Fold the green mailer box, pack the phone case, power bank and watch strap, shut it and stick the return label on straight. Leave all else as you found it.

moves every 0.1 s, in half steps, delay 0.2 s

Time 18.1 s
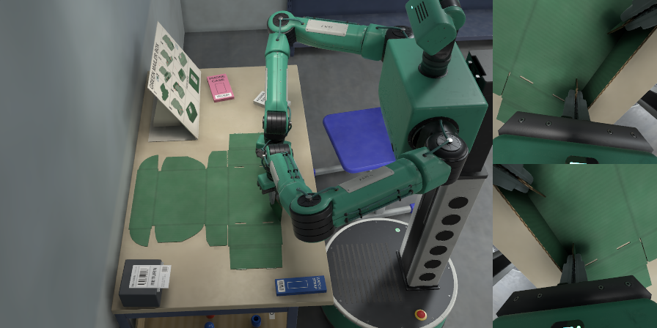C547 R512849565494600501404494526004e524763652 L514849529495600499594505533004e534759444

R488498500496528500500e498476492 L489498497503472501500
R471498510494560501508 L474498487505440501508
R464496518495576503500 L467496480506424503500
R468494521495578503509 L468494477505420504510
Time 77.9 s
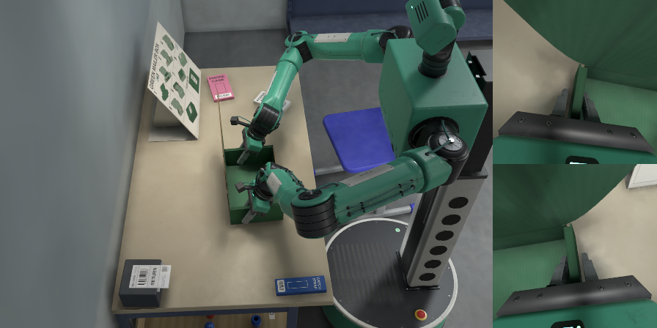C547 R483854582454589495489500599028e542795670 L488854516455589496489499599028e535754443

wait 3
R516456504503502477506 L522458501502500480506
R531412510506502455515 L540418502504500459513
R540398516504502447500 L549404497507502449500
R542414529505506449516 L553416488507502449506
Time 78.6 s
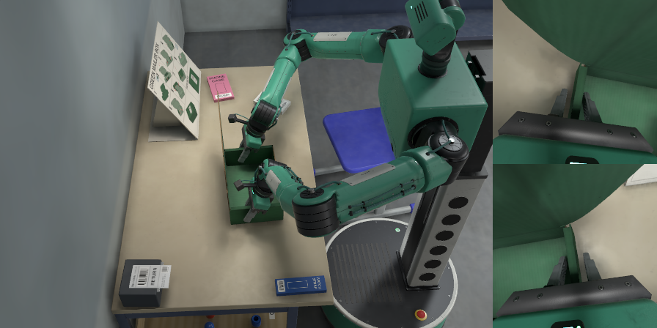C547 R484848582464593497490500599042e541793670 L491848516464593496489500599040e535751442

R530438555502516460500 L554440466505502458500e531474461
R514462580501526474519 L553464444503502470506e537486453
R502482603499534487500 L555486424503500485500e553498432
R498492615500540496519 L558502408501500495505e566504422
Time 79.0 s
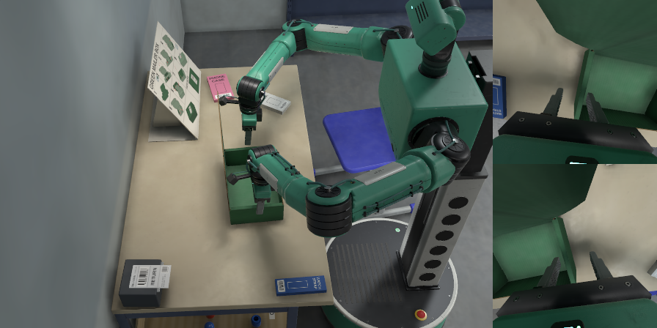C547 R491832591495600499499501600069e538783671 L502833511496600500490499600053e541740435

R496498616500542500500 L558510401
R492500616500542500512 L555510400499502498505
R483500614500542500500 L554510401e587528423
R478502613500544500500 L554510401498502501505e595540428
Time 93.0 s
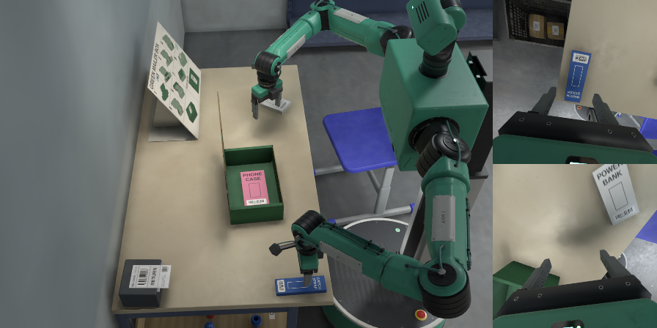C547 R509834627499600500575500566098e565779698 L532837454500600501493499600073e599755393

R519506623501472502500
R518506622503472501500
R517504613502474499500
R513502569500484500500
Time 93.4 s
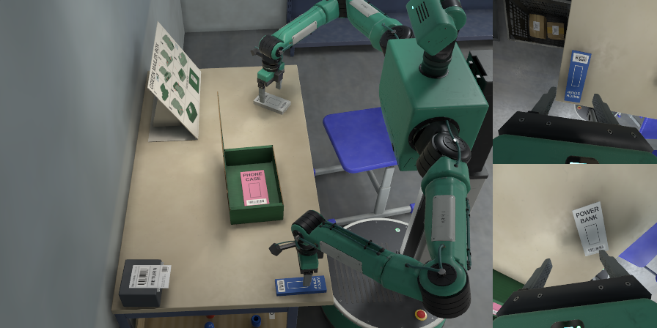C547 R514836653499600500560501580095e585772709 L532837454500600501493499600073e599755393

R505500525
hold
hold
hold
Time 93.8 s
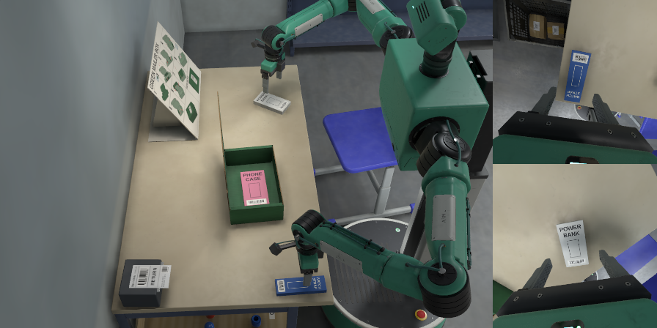C547 R516837666499600500552501586095e595767713 L533837454500600501493499600073e598755393

hold
R503498498
R502500496
hold
hold
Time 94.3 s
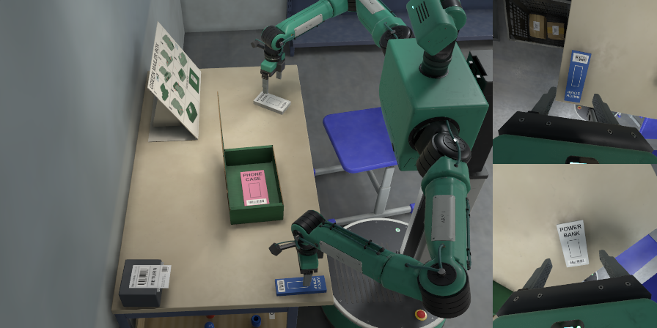C547 R516837665499600500552500585095e595768713 L532837454500600501493499600073e598755393

hold
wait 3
R503534498
R504570495
R504578495
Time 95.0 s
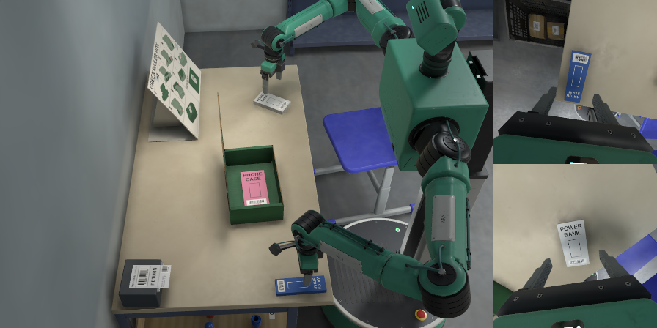C547 R515837665499600500552500585095e595768713 L532837454500600501493499600073e598755393

R502568496
R503560498
R502552499
R502532499
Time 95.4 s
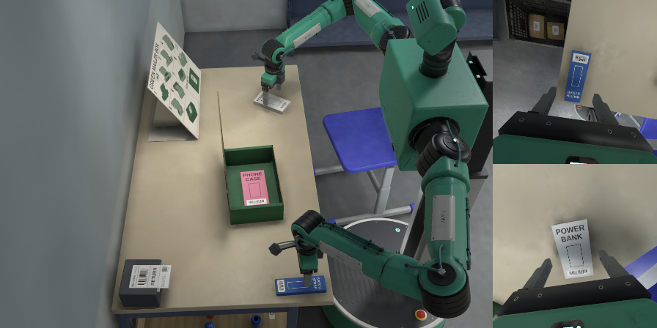C547 R516852664499600500552500585095e592772711 L532837454500600501493499600073e598755393

hold
R503498501
R503498501500500500496
hold
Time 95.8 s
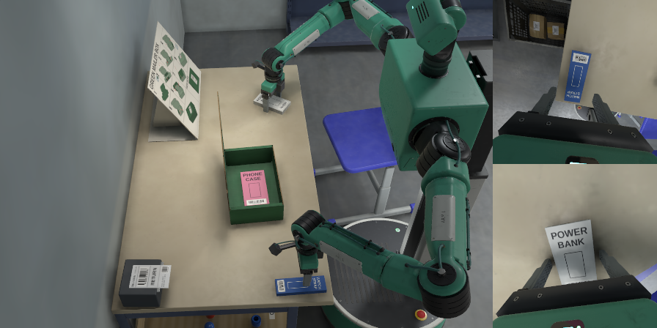C547 R516860664499600500552500585095e591774711 L532837454500600501493499600073e598755393

R502498499500500500496
Re496492500
R502498499500500500496
hold
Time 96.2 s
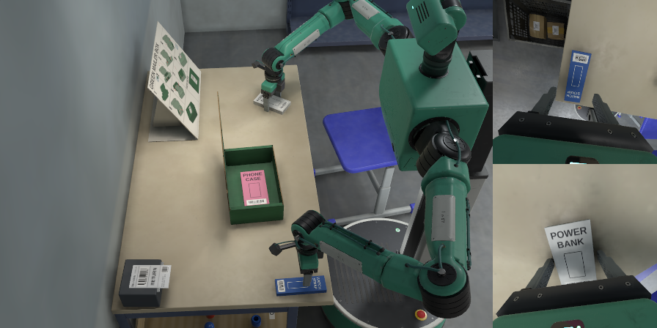C547 R516860664499600500552500585087e591774711 L532837454500600501493499600073e598755393

R503498501500500500496
hold
R500498500500500500496
hold
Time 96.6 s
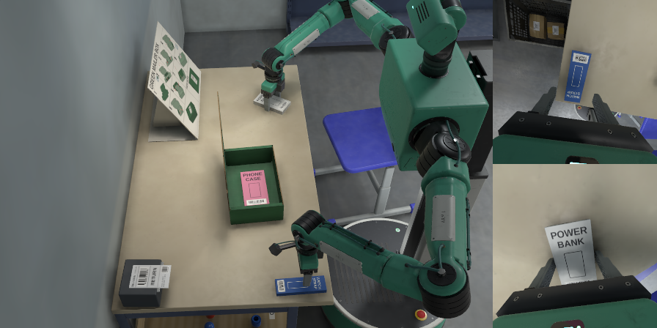C547 R516860664500600500552500585079e591773711 L532837454500600501493499600073e598755393

R502498499501500502496
hold
R503498501500500500496
hold
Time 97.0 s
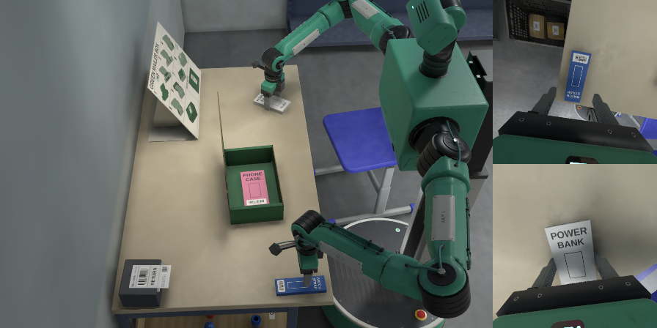C547 R516860664499600500552500585072e590773711 L532837454500600501493499600073e598755393

R502492499
R502460499
R502430499
R503444501
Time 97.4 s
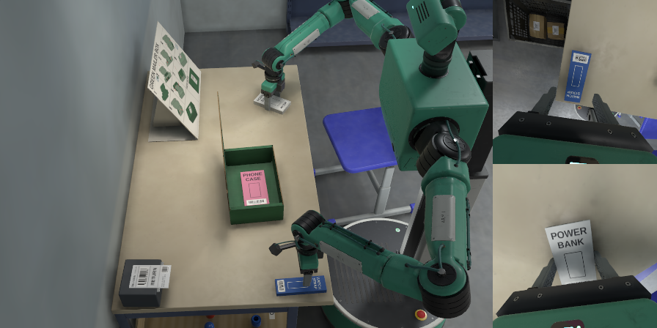C547 R516860664499600500552500585071e591773711 L532837454500600501493499600073e598755393

R503476501
hold
hold
R502498499
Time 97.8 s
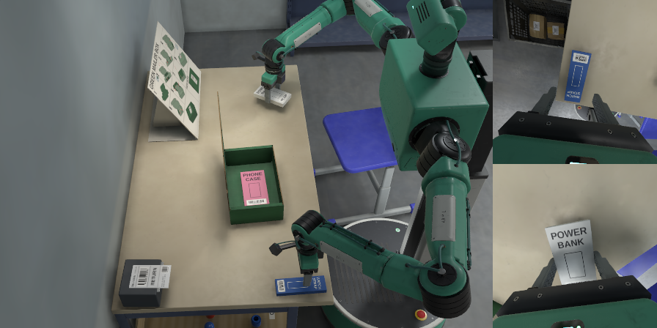C547 R516850664499600500552500585071e593770712 L533837454500600501493499600073e598755393

hold
hold
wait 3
R502446499500498500500
R503398494500494500500
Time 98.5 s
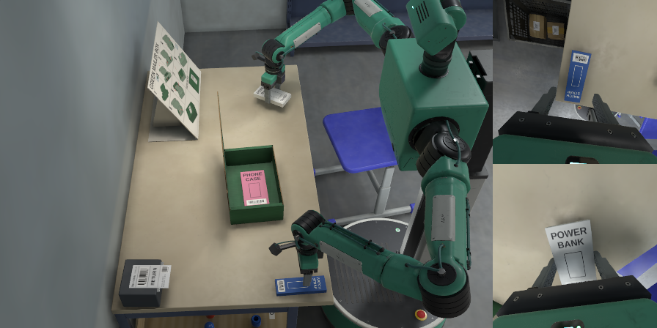C547 R516850664499600500552500585071e593770712 L532837454500600501493499600073e598755393

R501394474501492502500
R496426449500490500500
R489460418500486500500
R484484393500484500500
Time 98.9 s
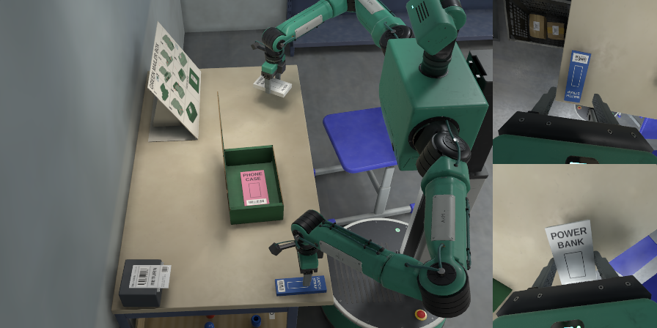C547 R516835662499600500549500587071e594767712 L533837455500600501493499600073e598755393

R481498381500482500500
R484500377500482500500e402530451
R486500376500482500500
R485500379500482500500
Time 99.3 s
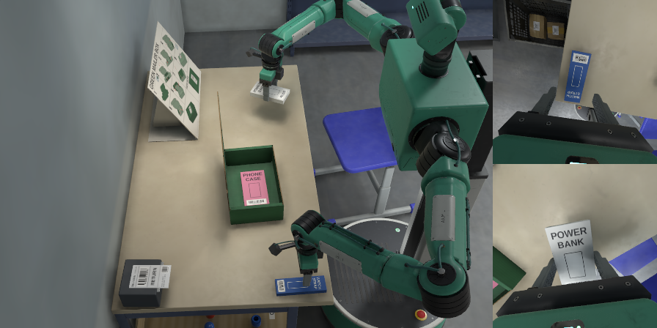C547 R512830641499600500539500592071e578773706 L532837454500600501493499600073e598755393

R485500379498484501500
R485500379498484501500
R485500379500482500500
R484500377500482500500
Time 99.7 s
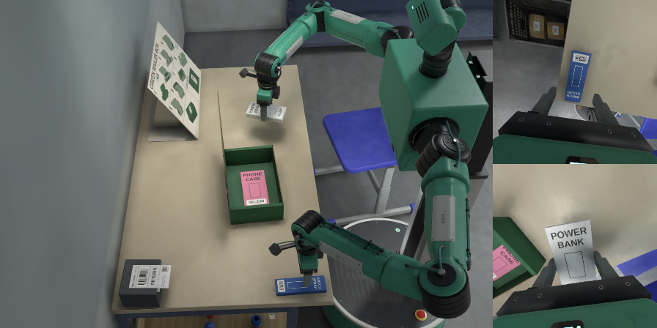C547 R508831614499600500526500596071e558779693 L532837454500600501493499600073e599755393

R484500377498482501500
R483500380498482501500
R483500380500484500500
R484500382501484502500
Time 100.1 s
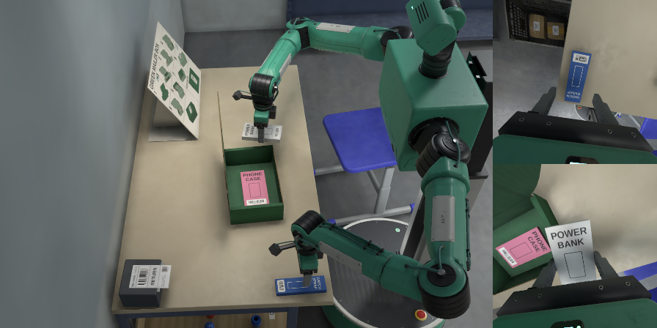C547 R504831588500600500513500599071e540784673 L532837454500600501493499600073e599755393

R486500381499482503500
R486500381498482501500
R483498380498484501500
R484500389498484501500
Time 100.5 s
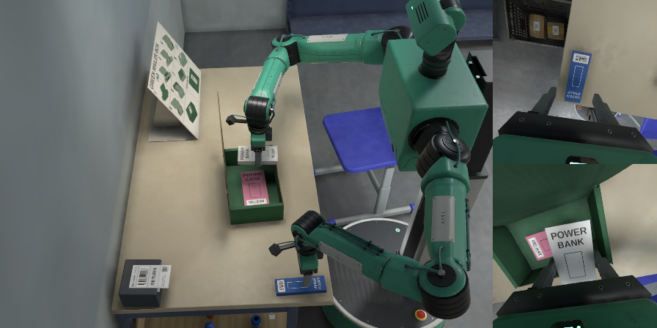C547 R500832561499600501500499600071e527785649 L532837454500600501493499600073e599755393

R491498433498490501500
R498496480
hold
hold
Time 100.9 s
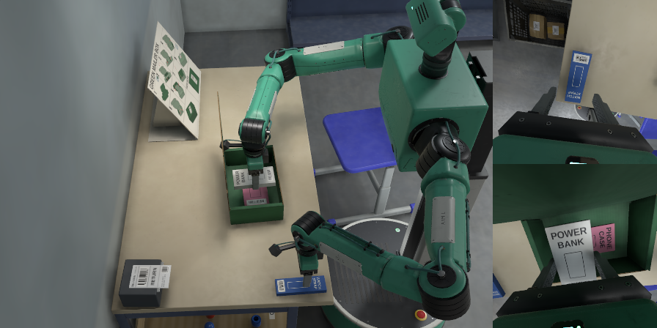C547 R497833539500600501490499599071e522784628 L532838454500600501493499600073e599755393

R502498503
hold
hold
R502498503
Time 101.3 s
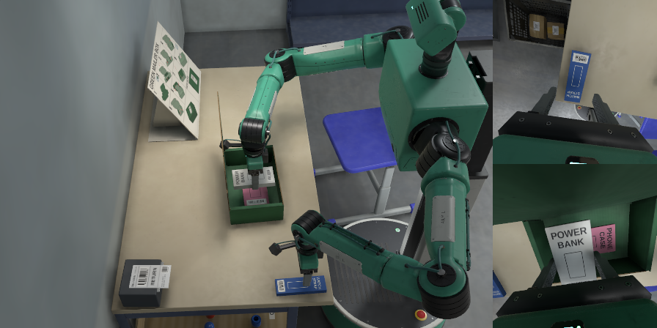C547 R496833539499600500490500599071e522785628 L532837454500600501493499600073e599755393

hold
hold
R502496503
hold
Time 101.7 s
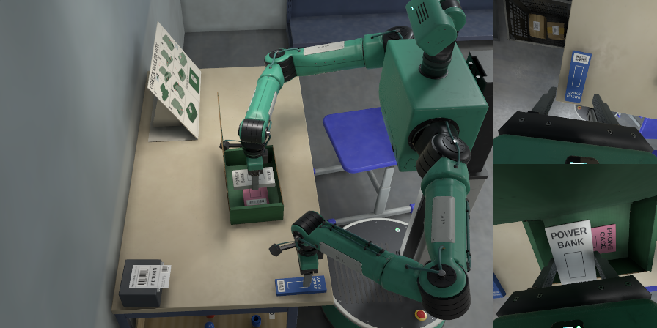C547 R496833539499600500490500599071e522785629 L532837454500600501493499600073e599755393

R501516502
R501550502
R501574502
R501578502
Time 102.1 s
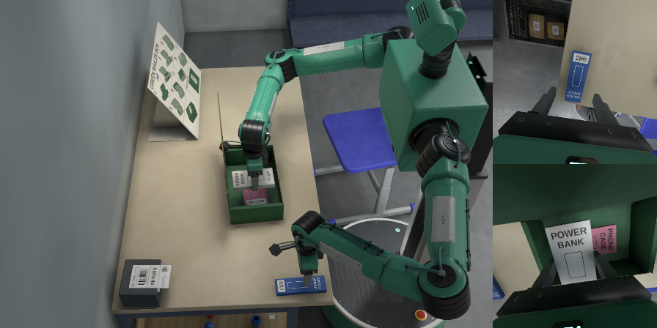C547 R496836539499600500490500599071e522785629 L532837454500600501493499600073e599755393

R501568502
R502556503
R502538503500500500513
hold
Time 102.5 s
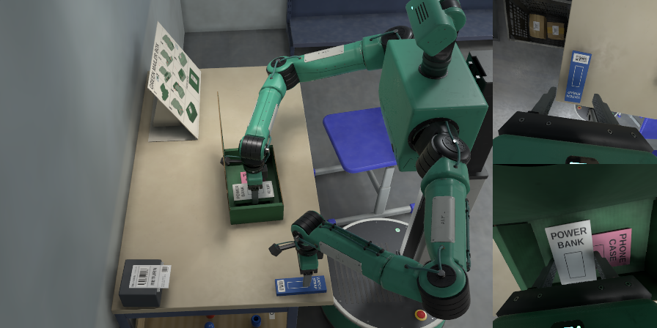C547 R496852539500600500490500599071e524793628 L532837454500600501493499600073e599755393

hold
hold
hold
hold
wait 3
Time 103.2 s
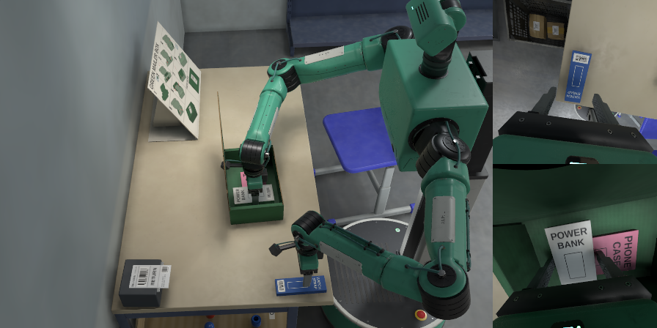C547 R496856539500600500490500599084e525795628 L532837454500600501493499600073e599755393

hold
R504446502
R505394504500500500497
R505378513499498503500e485448514
R507396528499496505490e492458526
R502420559497492511500e501464557
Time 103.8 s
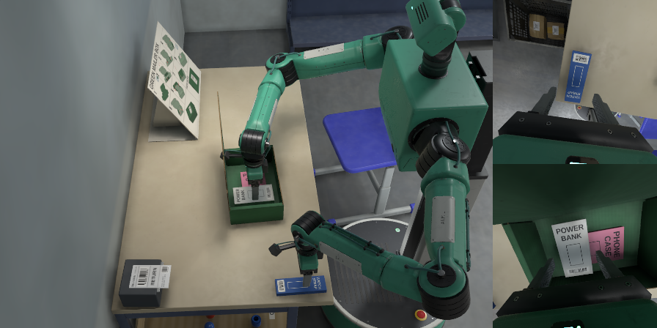C547 R496842540499600500490500599081e523789629 L532837454500600501493499600073e599755393

R497444590497488515488e514472591
R494462612496486521500
R495470619495486524488
R496474620494484522500
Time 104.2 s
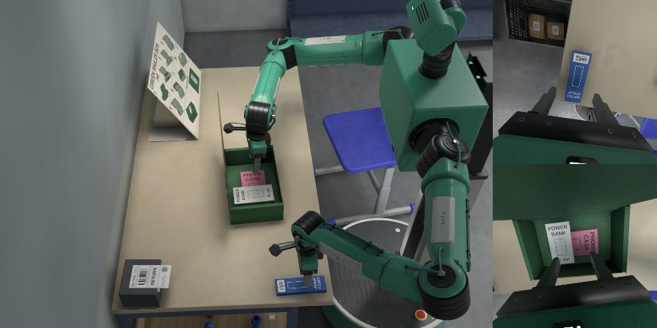C547 R496826554489599498483500599060e524782642 L532837454500600501493499600073e598755393

R492472616494482522494
R482472608491478528500
R471472593487474533500
R459472577482468536500
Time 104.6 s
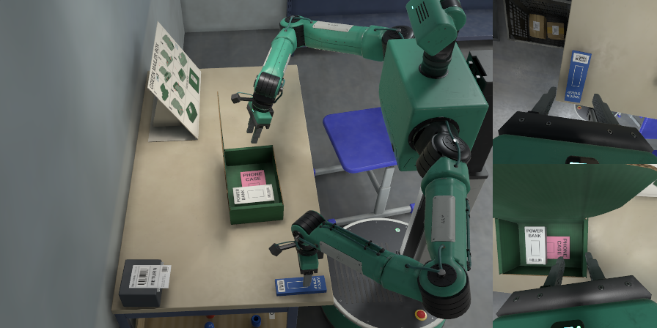C547 R494820579472596491470501595042e535778669 L532837454500600501493499600073e599755393

R450472564478462541500
R446470557476458542500
R451472554478462541500
R469480534486476527500
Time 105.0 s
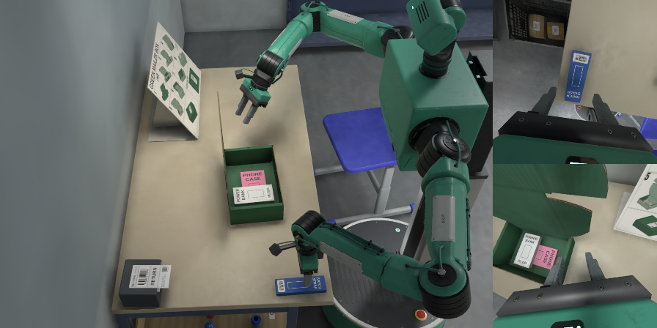C547 R485815595452582468446502584042e555776691 L532837454500600501493499600073e599755393

R491492512
hold
hold
hold
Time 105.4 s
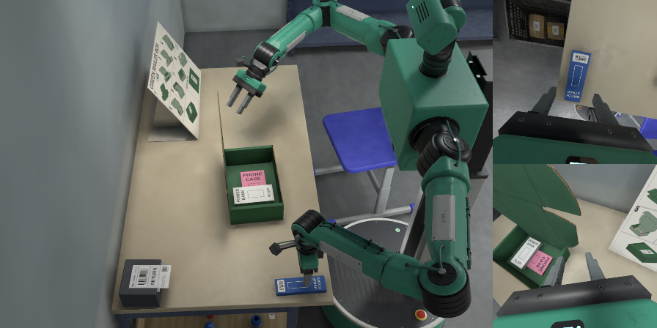C547 R479812601447571454434499575042e566776700 L532837454500600501493499600073e599755393

R503498501498500501500
L501516502
L498552504498500501500
L496572505
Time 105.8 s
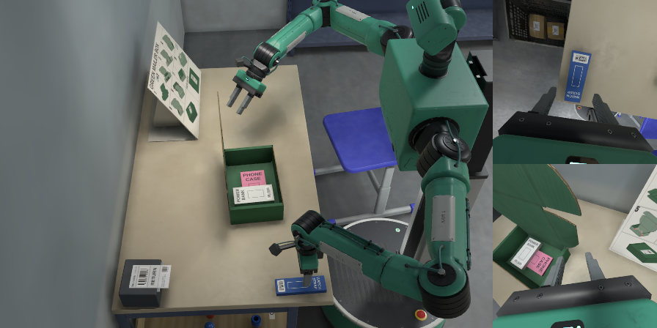C547 R479812601446570453434500575042e566776700 L532838454500600501493499600073e598755393

L498570504
L501562502e474522506
L503558501e477522509
L502542499e483518507
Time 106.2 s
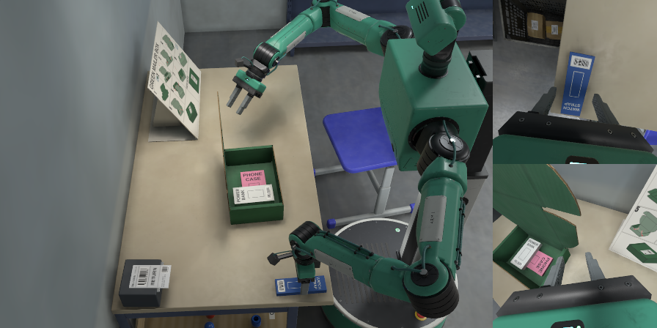C547 R479812601446570453434500575042e566776700 L531852455500600500493500600073e593757395

hold
L503502501
L503498501
L503498501500500500496
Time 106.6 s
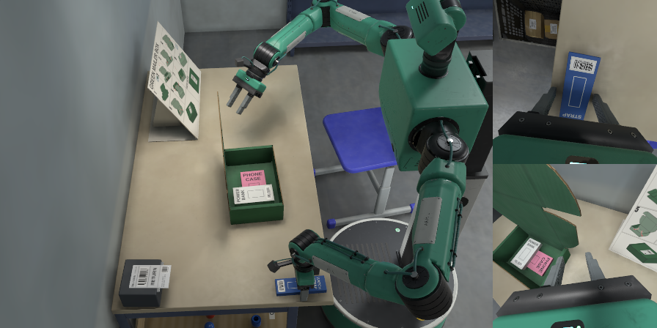C547 R479812601446570453434500575042e566776700 L531860455500600500493500600073e590761396

hold
hold
L502498499500500500496
hold
